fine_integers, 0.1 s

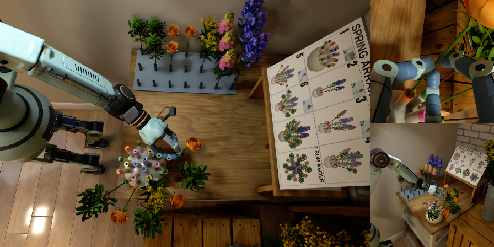R 595 -164 186, 71 -49 -51, -28 -85 45, 9, tips 0 -6 142, 12 9 147, -14 9 147. Base. Camera 589 -324 955, 4 32 -95, 100 1 4
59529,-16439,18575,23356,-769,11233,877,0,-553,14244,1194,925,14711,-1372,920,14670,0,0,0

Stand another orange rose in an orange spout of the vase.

59220,-16496,18190,23354,-770,11229,0,0,511,13575,899,64,14431,-1168,156,14418,5,-7,0
